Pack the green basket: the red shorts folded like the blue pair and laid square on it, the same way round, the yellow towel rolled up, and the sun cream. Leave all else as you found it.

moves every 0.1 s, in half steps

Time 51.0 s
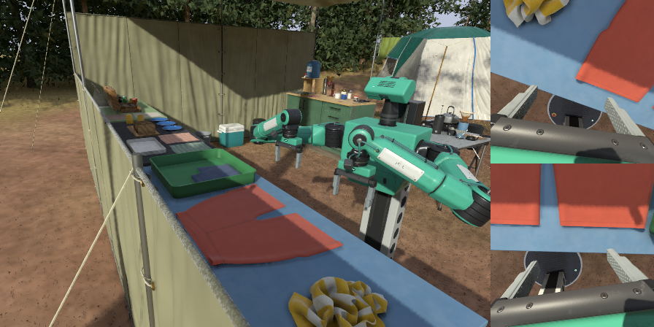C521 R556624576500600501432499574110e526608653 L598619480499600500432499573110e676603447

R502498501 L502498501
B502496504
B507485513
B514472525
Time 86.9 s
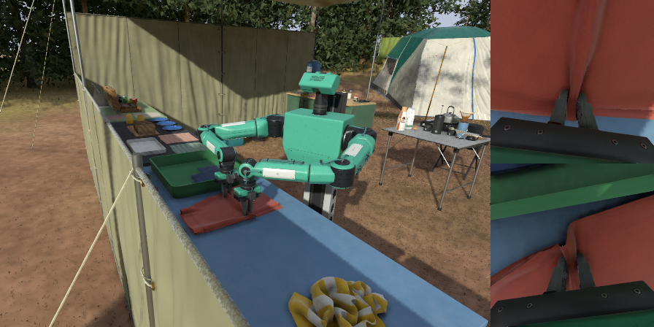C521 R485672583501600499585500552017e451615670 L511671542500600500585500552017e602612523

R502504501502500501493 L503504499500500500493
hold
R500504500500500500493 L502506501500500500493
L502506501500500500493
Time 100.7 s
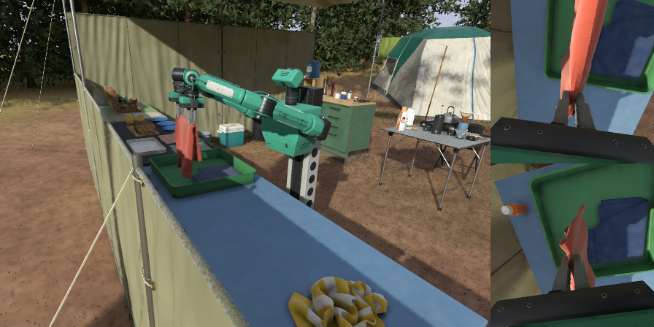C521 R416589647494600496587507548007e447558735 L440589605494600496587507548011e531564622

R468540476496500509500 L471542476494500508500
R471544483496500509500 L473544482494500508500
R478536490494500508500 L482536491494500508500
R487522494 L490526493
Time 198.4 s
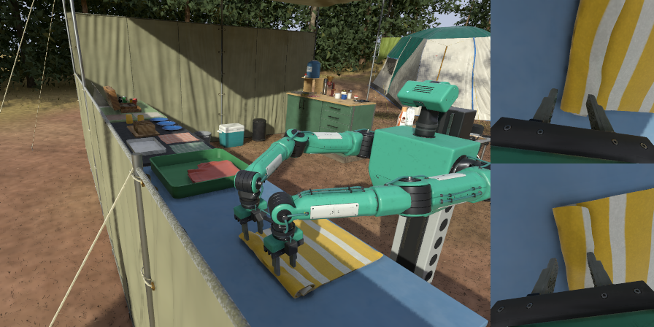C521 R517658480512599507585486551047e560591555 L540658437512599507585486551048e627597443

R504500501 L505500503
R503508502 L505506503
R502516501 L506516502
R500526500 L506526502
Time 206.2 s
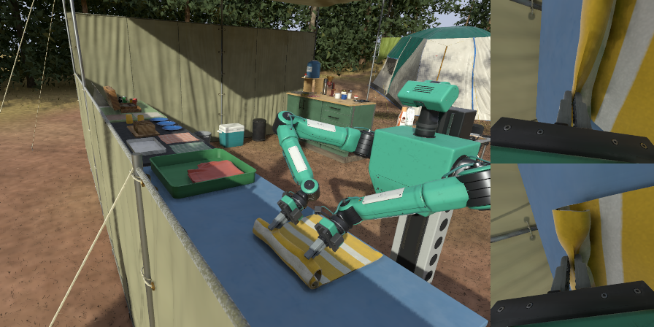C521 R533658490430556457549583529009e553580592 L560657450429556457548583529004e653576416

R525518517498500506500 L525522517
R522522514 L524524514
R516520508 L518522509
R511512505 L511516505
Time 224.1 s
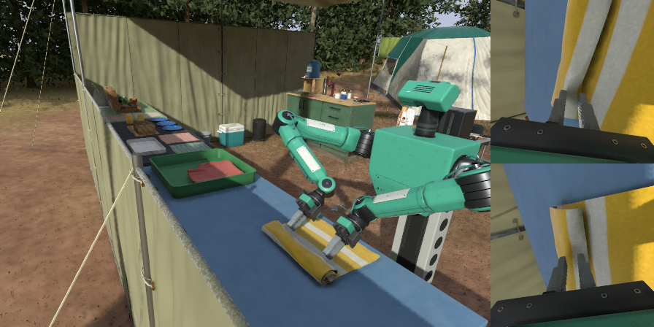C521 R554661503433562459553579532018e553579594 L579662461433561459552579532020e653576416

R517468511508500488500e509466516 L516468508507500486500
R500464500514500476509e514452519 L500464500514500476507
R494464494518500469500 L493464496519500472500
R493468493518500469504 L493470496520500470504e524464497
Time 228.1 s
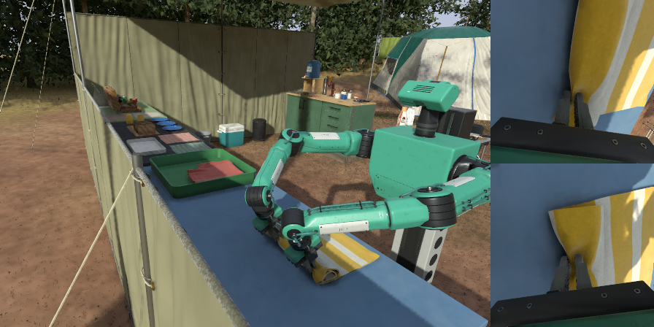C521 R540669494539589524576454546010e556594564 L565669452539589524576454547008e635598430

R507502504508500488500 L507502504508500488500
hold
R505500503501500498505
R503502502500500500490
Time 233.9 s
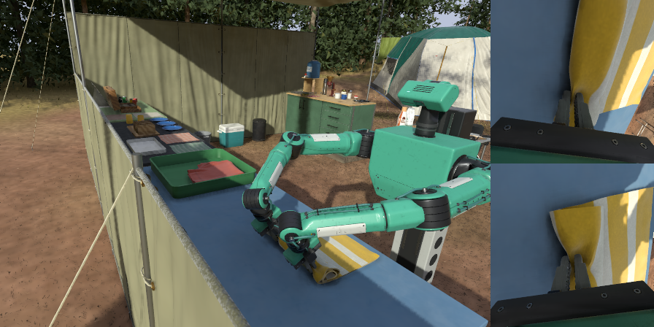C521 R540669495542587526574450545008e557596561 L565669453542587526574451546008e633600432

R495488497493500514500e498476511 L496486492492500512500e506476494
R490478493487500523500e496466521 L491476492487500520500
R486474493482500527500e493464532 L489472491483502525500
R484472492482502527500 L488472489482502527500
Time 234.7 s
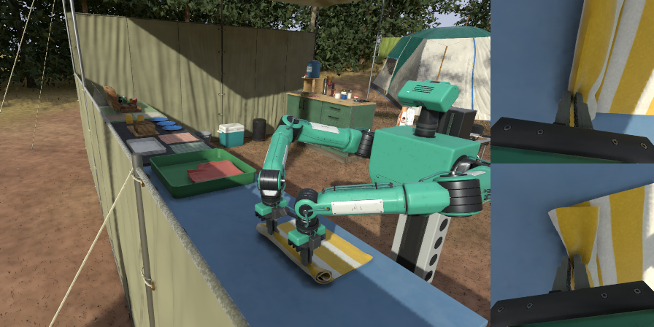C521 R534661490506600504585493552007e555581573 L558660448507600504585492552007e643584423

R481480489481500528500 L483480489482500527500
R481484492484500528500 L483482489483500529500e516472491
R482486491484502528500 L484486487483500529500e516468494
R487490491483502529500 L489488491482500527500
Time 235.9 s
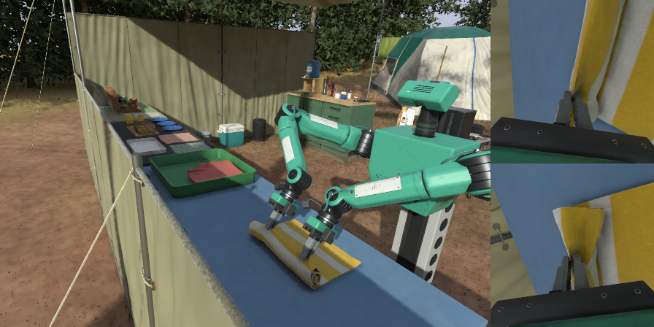C521 R530656489447579468567562541006e556571588 L556656447448579467567562541006e653568419

R517500511483500529500e495516511 L521500509483500529500
R523504513483500529500 L526504512481500528500
R527508518484500528500 L529508517483500525500
R530514520488500518500 L532516521488500518500
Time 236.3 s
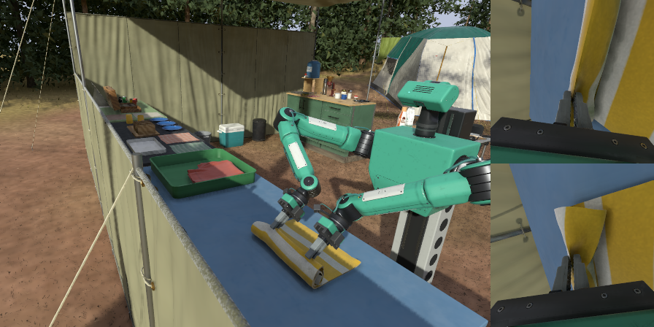C521 R535658492433562459553578532006e554575591 L561657450434563459554578533006e654572416

R533520519494500508500 L536524522493500510500
R533528519 L536530522
R529530517e496520492 L533532519
R522526514e498516489 L524528514
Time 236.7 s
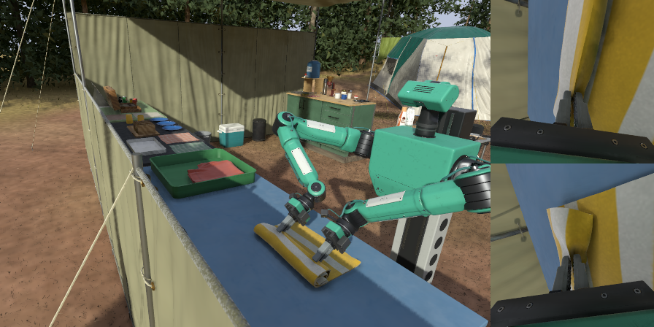C521 R542664495432560459552580531006e553580592 L568664454432560458552580531006e652577416

R515518510 L518520509
R508508506
R503502502 L503502502
hold
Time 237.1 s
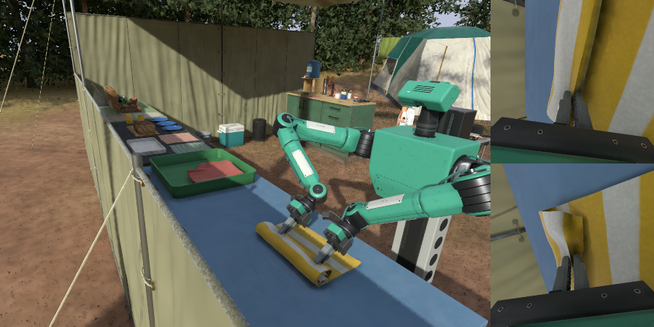C521 R543666496432560459552580531006e553582591 L569666455432560458552580531006e651579416

L503500499
hold
R503502502 L506502502501500498500
R509504504501500498514 L509506504502500497514
L507504504
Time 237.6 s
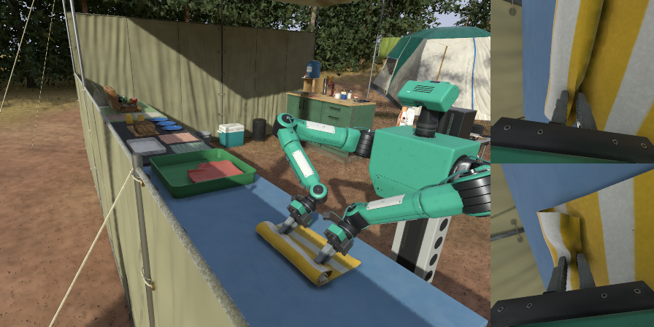C521 R544667497432561459552579532020e553582591 L571667456433562459553579532020e652579416

R502496501 L502498501
R497492498 L498492499
R497492498 L497490498
R506488502 L505486503
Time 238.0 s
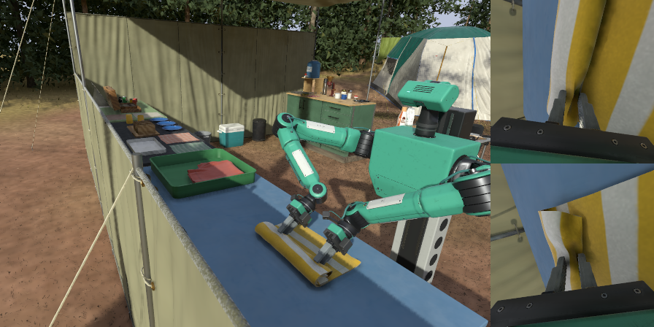C521 R543666496432561459552579532020e553582592 L570666455433562459553579532020e652579416

R516482508 L515482510e503484502
R526474515 L524476514e506480502
R528470519500500500506 L529472517500500500505e507482500
R520468513507502490500 L521468512506500492500e514472497
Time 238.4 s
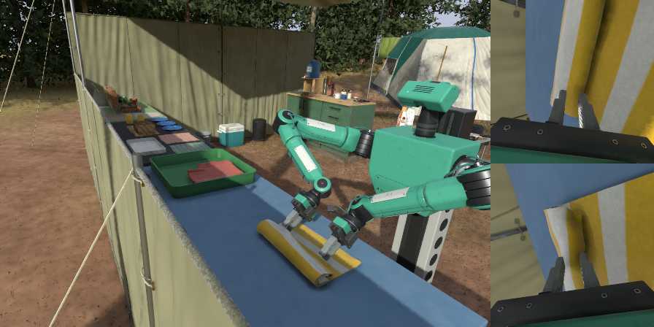C521 R548661500433562459553578532026e553579594 L575661458433562459554578532025e653575416

R506464502514502478505 L506464502514500478510
R496462495519500472500 L496462495519498472500
R493466496518498469504 L492464494520498470504
R493468496518500469500e516460498 L491470496518500469500
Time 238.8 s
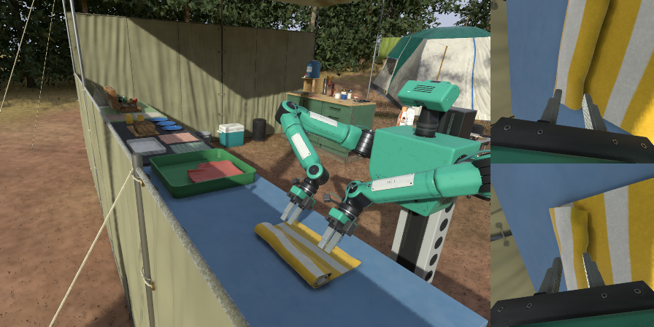C521 R547653499448580469568560541034e556569596 L574653457449580468568560542034e658566415

R492474494517500471500e514468490 L489474495518502469500
R491484492517500471500 L490484493520500470500
R489492491518500469504 L489492491519500472504e492508502
R487498491518500469500 L487500491519500472500e482516505
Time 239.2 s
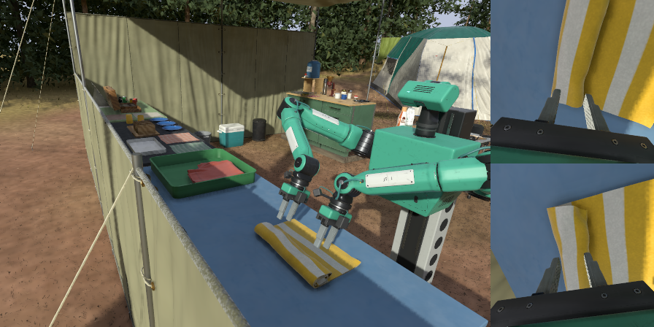C521 R544650497468593481580537548038e558564594 L571650456468593480579537548038e659565415

R485502490519500472500 L485502490518500469500e477524506
R483502489519500472500 L482502488518500469500e470534509
R480502487517500471503 L480502487519500472503e466538511
R477504484518500469500 L478506486520500470500e460542517
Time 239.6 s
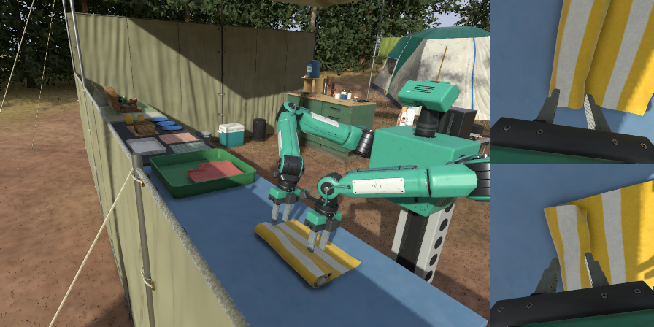C521 R540651494490599494585511551041e557568587 L566651453491599494585511552041e654571417

R475506483518500469500 L475506483517500471500
R473508482517500471500 L472506484517500471500
R471508483519500472500 L471508483517500471500
R477508484516500477500 L477508484516500477500
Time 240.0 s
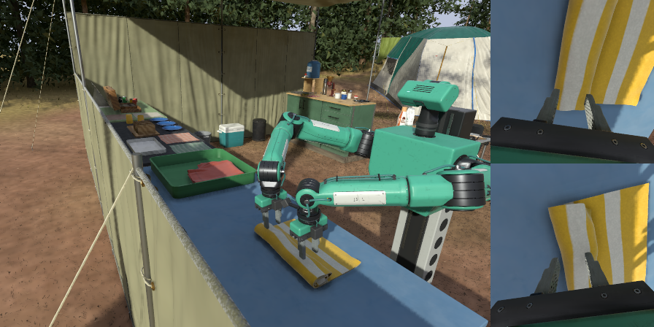C521 R533653490513599508585485551041e556577574 L559653449513599508585485551041e644580423

R484506487511500483500 L483506489511498483500
R492502494506500492500 L493502493507498490500
L498500499502500497500
L502498501
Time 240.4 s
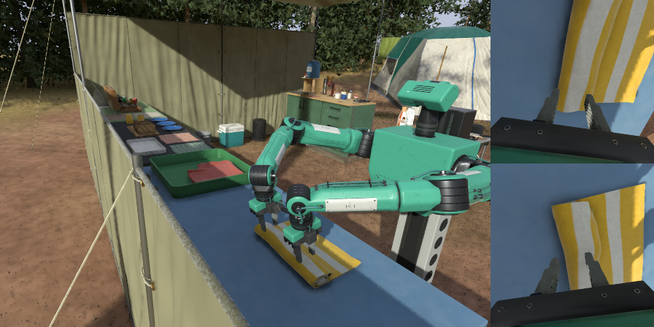C521 R532654489519597512583478550041e557581567 L557654448520597512583477551041e639585428

hold
R502500501
R502508501500500500500 L501506498
R502518501501500498500 L501516498
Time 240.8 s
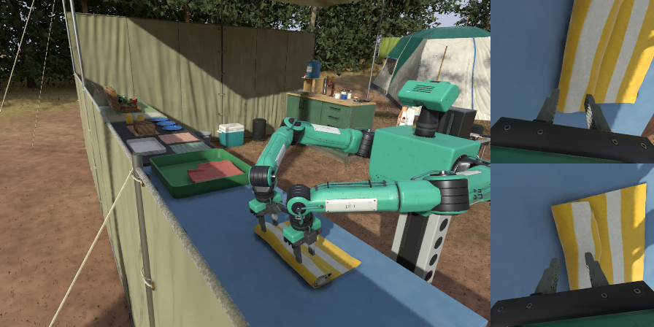C521 R532655489519597512583478550041e557582567 L557655448520597512583477551041e638586428

R500530500 L498530499501500498500
R500540500501500498500 L497540498e483530515
R500544500501500498500 L496546499501500498500e483530518
R500546500502500497500 L497544498
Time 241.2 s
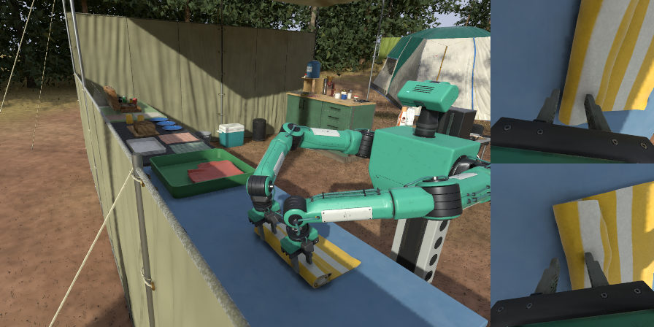C521 R531665489521597513583476550041e556587565 L556664447521597513583475550041e636590429

R502536501 L498538499501500498500
R503528499501500498493 L499526497501500498494
R503514502 L503514502
R507508504501498498487 L506504502501500498490
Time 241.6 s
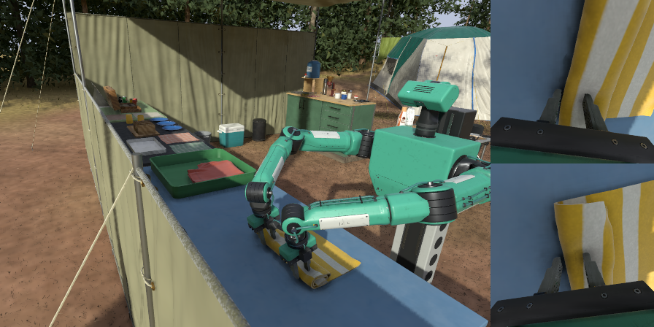C521 R532669489523596514583474550028e556591563 L556669447522597514583474550027e635595431

R507506507502498497500 L508502503502500497490
R507506504504500493490 L509502504503500492492
R508506506507500490490 L511502505505500489500
R510506507508500488490 L511504505508500488492
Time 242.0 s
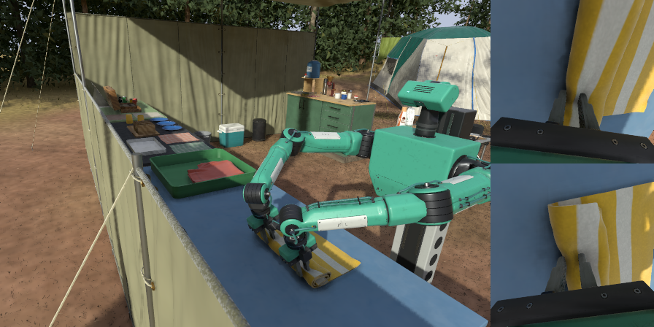C521 R532668490529594517580467549015e557593562 L557669448528595517581467549015e634596432

R510506507510500485490 L510502507510500485500
R512506508512500482493 L511502505512500479493
R510506507513500480500 L509502504512500479500
R507504504513500480500 L509502504512500479500
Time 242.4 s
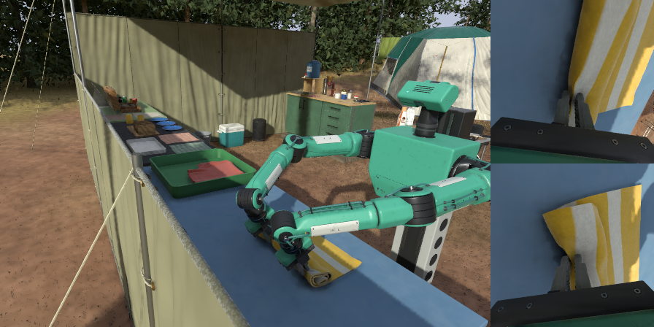C521 R534669491541588525575452545009e559598555 L558668448541588525575452546009e629602440

R508504503510500485500 L509502504507500486500
R505502503 L509502504503500495500
hold
L507502500500502500495
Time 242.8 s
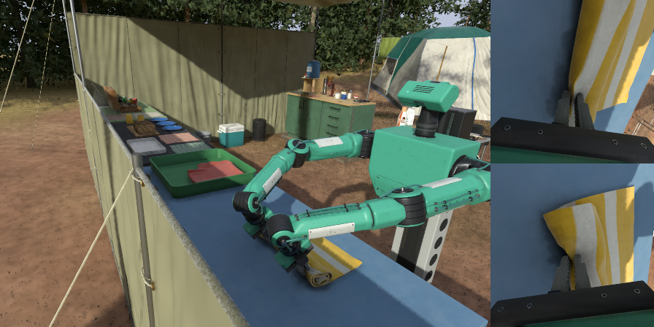C521 R534669491545585528573447544008e561601551 L559668449545585527573448544009e626606445

L504502501500502500495
hold
hold
hold
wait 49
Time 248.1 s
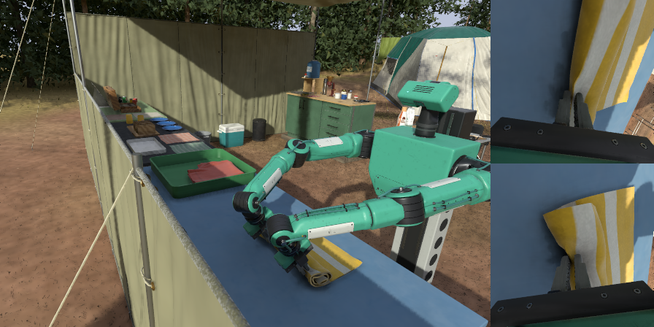C521 R534669491545585528573447544008e561601550 L558668449545585527573447544007e625606447

R502494501496500507500 L504496498494498506500
R498488499490500515500 L502490497491498513500
R497480498487500523500e484458538 L498482496487500523500e529452450
R493474496484500528500e487446544 L494476494484500528500
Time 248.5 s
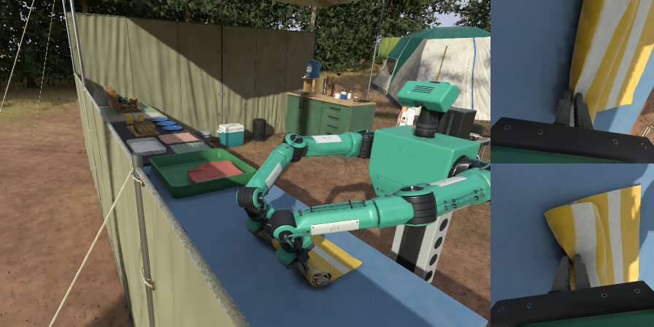C521 R533667490537590523577457547008e559595557 L558667448537590522577457547007e630600438

R493472496481500528500 L494472494481498528500
R491472496480500530500 L494474494482498531500
R492474494482500531500 L494476494482500531500
R493476496483500529500 L494476494483500529500
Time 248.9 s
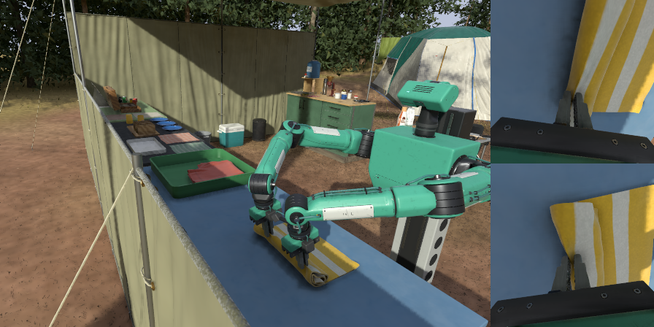C521 R531662489515598510584482551007e556584568 L556662447516598509584481551006e638588428

R493478496481500528500 L493476493483500529500
R492478497481500528500 L493478493482500531500
R492478497483500529500 L494480494480500530500e526462483
R493480496483500529500 L495482497481500528500e521464490
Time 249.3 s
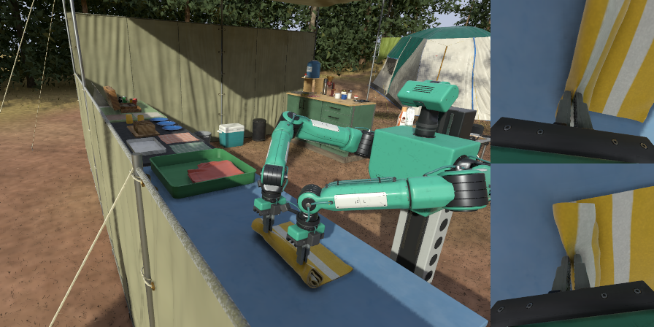C521 R529657488494600496585507552007e556576577 L554657446494600496585507552006e645579422

R493486496483500529500 L494486494481500528500e520470492
R494492498483500529500 L493490496483500529500e517476492
R498494499481500528500 L497492498483500529500e516474494
R502496501481500528500 L503494499480500530500
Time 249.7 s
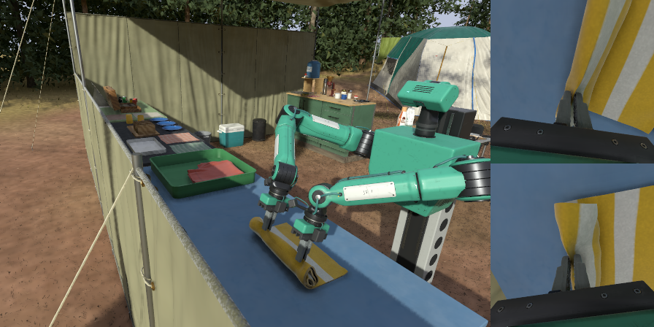C521 R528656487472594483581533549007e556570582 L553655445472595483581532550006e650572420

R507496504483500529500e501492520 L509496504480500530500
R512496508483502529500e496506524 L513496506481500528500
R515496510483502529500e494510523 L514496507483500529500e510496492
R515498510483500529500e496508517 L518496509483500529500e509516482
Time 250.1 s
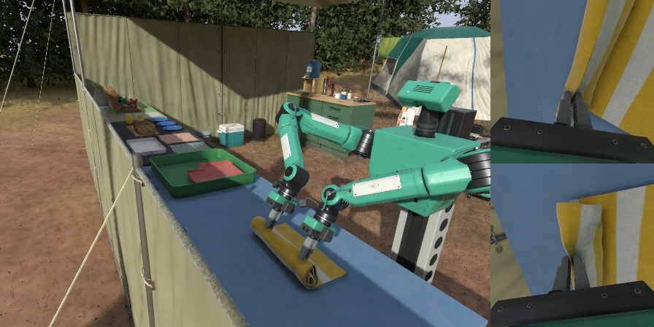C521 R530655488452583471571556543007e556569588 L555655446453583471571556544005e653567419

R518502512483500529500 L521500512481500528500e506522484
R523506513483500529500 L523504513480500530500e497520493
R527512518484500528500 L528510516481500528500e495518497
R532516521484500523500 L534516521485500526500e491524499
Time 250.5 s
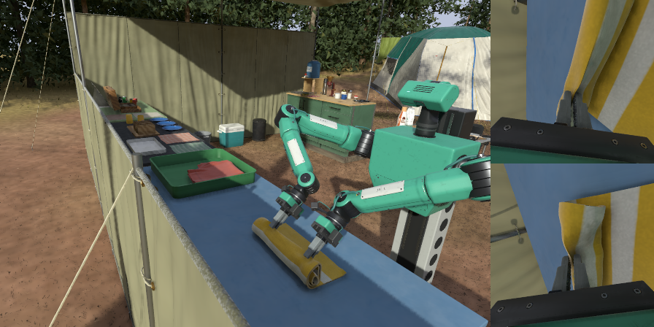C521 R534657491436567462557574535006e555573591 L560656449436567461557574535005e654570417

R536520522489500517500 L538522523492500516500
R536526522 L539526524496500507500
R534530521 L538532523
R531532518e494520494 L534534521
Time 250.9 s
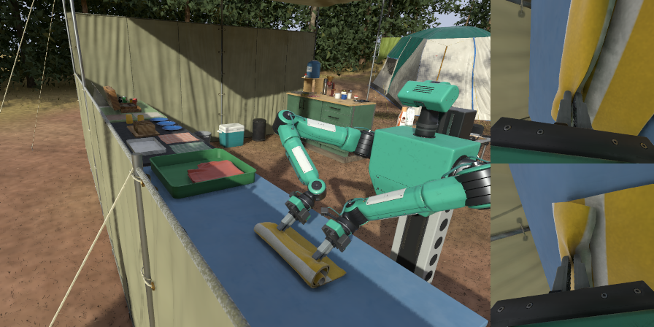C521 R542662496432560458551580531006e553579592 L568662454432560459551580532005e652576416

R523526516e497516491 L528528516
R517518511 L519520511e497528493
R510510507 L511510505e499526494
hold
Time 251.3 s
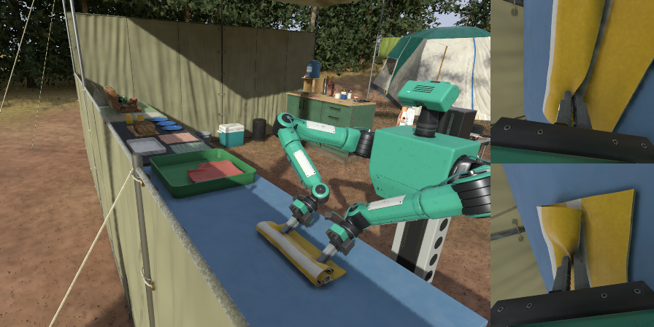C521 R546667498432560458551580531007e553582591 L572667457432560458551580532005e651580415

hold
hold
hold
R504500501501500498500 L505500503501500498500
R508502503502502497514 L507502504501500496515
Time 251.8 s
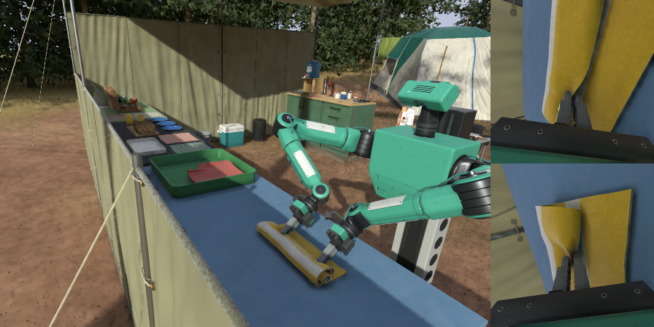C521 R546667498432561459552580532009e553582591 L573667457432561459552579532007e651580415

R505500503502502497500 L505500503501500496514
R500494500 L500494500
R497490498 L497492498
R498490499 L498490499
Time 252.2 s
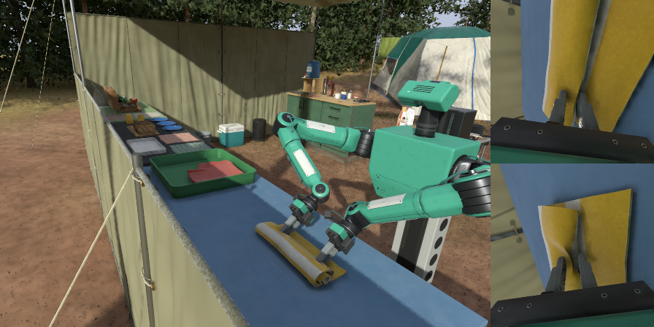C521 R546666498432562460553579532021e553581591 L572666457433562459553578532019e652580415

R507486504 L508486506
R519480511 L518480512
R528474516 L528476516
R529472517501500498505 L529470514501500498506
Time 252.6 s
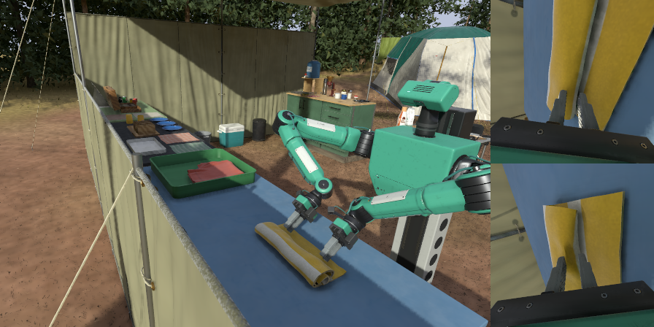C521 R550662500433562460553578532021e553579593 L576662459433562459553578532019e653577415

R517464511509500487500e511460512 L516464508508500488500
R502458501517500475505e517440514 L503458502516500477510e526452498
R496454495518500469500e520440513 L495454497520500470500
R494458494518500469504e518450509 L493456496519500467504
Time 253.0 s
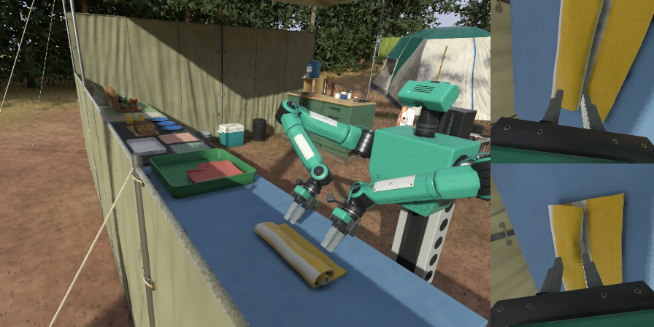C521 R550653501445577468566564540035e556568596 L577653459446577467566564540034e658568414

R492466494518500469500e514462504 L492466494519500467500
R490474493518500469500 L490474493521500468503
R489486491518500469500 L488486492520500470500
R488494489520500470505 L487496491520500470500
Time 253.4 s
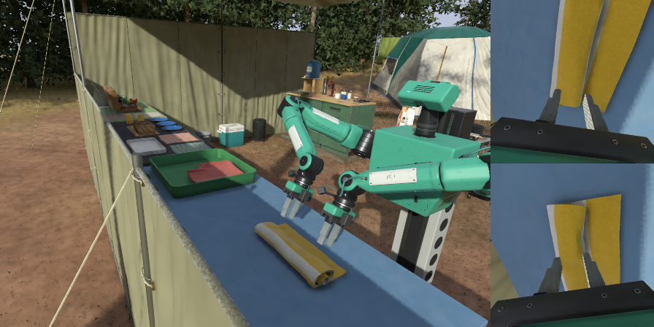C521 R548649499465591480578540547040e559562596 L574649458466592479578540547037e661565414

R485498490521500468500 L485500490518500469500
R483500489518500469500 L482502488518500469505
R480502487518500469500 L478502486520500470500e468530512
R477504487518500469503 L477504484521500468500
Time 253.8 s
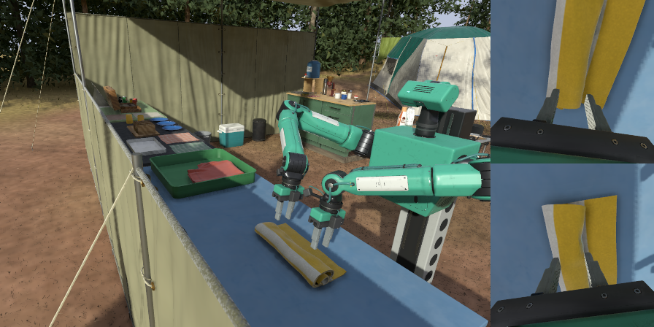C521 R543650496488599494585513551043e557567589 L569650455489599493585513551042e656570415

R475504483518500469500 L473504482518500469500
R472506481518500469500e497536436 L471506483518500469500
R470508480520500470500 L466506479518498469500
R469508482519500472500 L467508478517498471505
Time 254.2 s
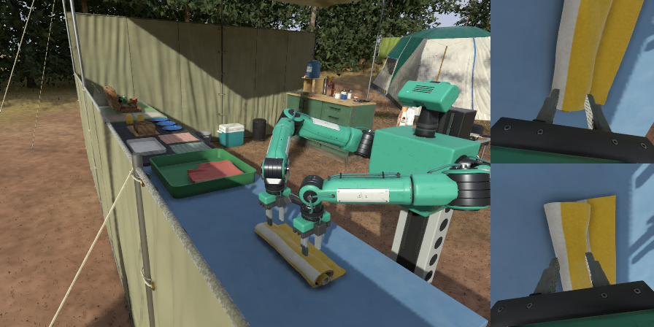C521 R536651492512599508585485551043e556574577 L561651450513599507584485552042e645579422

R475506483513500477500 L473508482514500478500
R483504489508500484504 L483504489510500485500
R495500497 L493500496504500493497
R500498500503500499497
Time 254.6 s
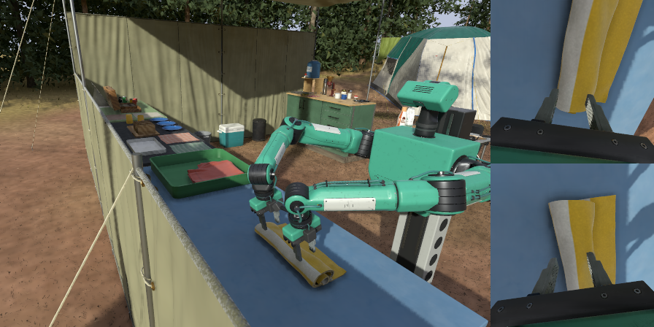C521 R533652490523596513583474550046e557581567 L558652448523596514582473550044e638586428

hold
hold
R502500501
hold
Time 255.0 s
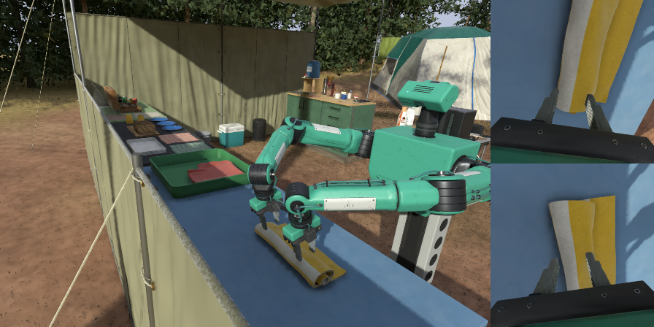C521 R533652490522596514583474550044e557581566 L558652448522597514583474550044e638586428

hold
hold
R502506501 L502506501
R500516500 L500516500
R498528499 L501528498501500498500e488518511
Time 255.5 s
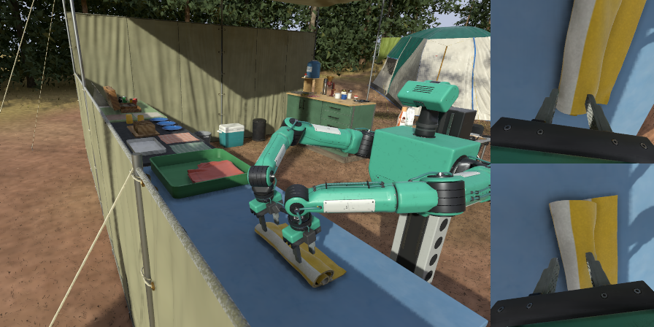C521 R532655490522596514583474550044e557582566 L557655448522597514582474550044e637587429

R499534497499500497500 L499534497
R499538497 L498536499501500498500
R498536499501498498500 L498536499501500498500
R500536500 L500538500501500498500
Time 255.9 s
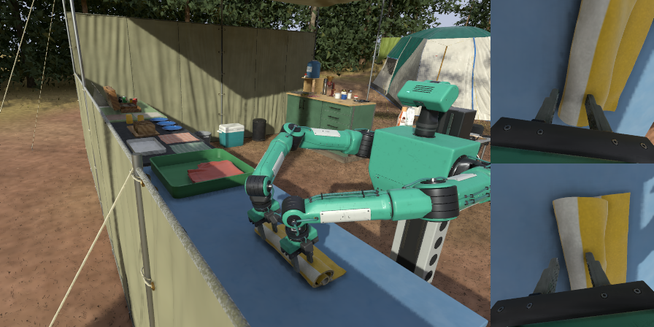C521 R532663489524596515582472550044e557587564 L557663447524596515582472550044e636592430

R500534500501500498500 L500536500
R500528500 L501528498
R500518500500500500493 L501518498501500498492
R503510502500500500500 L504508501
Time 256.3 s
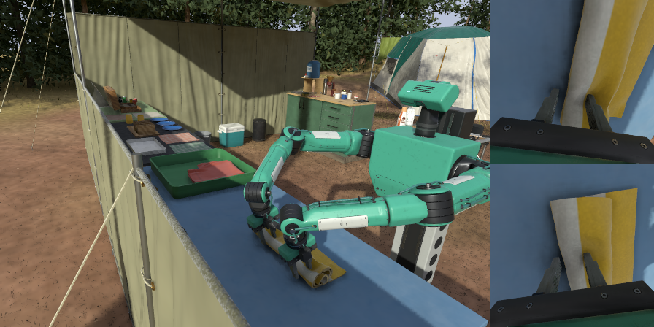C521 R532668489525596515582471550037e557591562 L556668447525595516582470550037e634597431

R507506504501500498492 L508504503499500497485
R508504506503500495500 L509504504502500494500
R508504506504500493490 L509504504504500493490
R508504506506500492500 L511502505506500492490
